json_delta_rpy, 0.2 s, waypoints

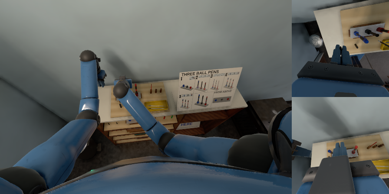R 616 61 242, 79 -1 -61, -1 -100 1, 3. L 634 217 199, 0 0 -100, -34 -94 0, 8. Base. Camera 98 -7 859, 52 -7 -85, -13 -99 0

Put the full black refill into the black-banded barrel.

{"right": {"position": {"x": 20.0, "y": -0.5, "z": -1.1}, "rotation": {"roll": 0.0, "pitch": 0.3, "yaw": 0.7}, "grip": 0.00}, "left": {"position": {"x": -0.1, "y": -0.7, "z": 0.1}, "grip": 0.00}, "base": {"forward": 0.0, "left": 0.2, "turn_left": 0.0}}
